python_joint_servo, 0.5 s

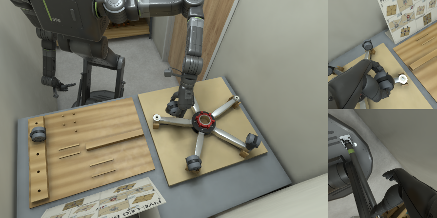R joints -22 4 -2 58 6 -66 60, -42 -211 488, -65 53 -54, 3 -69 -72, 96, tips 15 -12 123, 21 106 124, 4 106 125, -12 107 122, -28 104 102. L joints 66 110 -80 104 98 -51 25, 291 556 1001, -13 -32 -94, -87 -42 26, 44, tips 15 -17 124, 24 -76 125, 6 -76 125, -10 -43 56, -22 -42 51. Torso joints 360. Base. Camera 817 523 1776, -55 -1 -84, -18 98 11
right.servo_j([-0.375, 0.077, -0.041, 1.015, 0.103, -1.158, 1.047])
right.gripper.move(0.096)
right.move_thumb(0.015, -0.012, 0.123)
right.move_index(0.021, 0.106, 0.124)
right.move_middle(0.004, 0.106, 0.125)
right.move_ring(-0.012, 0.107, 0.122)
right.move_little(-0.028, 0.104, 0.102)
left.servo_j([1.152, 1.913, -1.397, 1.816, 1.711, -0.885, 0.435])
left.gripper.move(0.044)
left.move_thumb(0.015, -0.017, 0.124)
left.move_index(0.024, -0.076, 0.125)
left.move_middle(0.006, -0.076, 0.125)
left.move_ring(-0.010, -0.043, 0.056)
left.move_little(-0.022, -0.042, 0.051)
torso.move(0.360)
base.move(0.000, 0.000, 0.000)

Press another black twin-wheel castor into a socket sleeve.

right.move_ring(-0.013, 0.107, 0.122)
left.servo_j([1.151, 1.909, -1.393, 1.817, 1.706, -0.887, 0.442])
left.gripper.move(0.029)
left.move_thumb(0.018, -0.053, 0.113)
left.move_index(0.022, -0.057, 0.120)
left.move_middle(0.005, -0.058, 0.120)
left.move_little(-0.021, -0.041, 0.051)
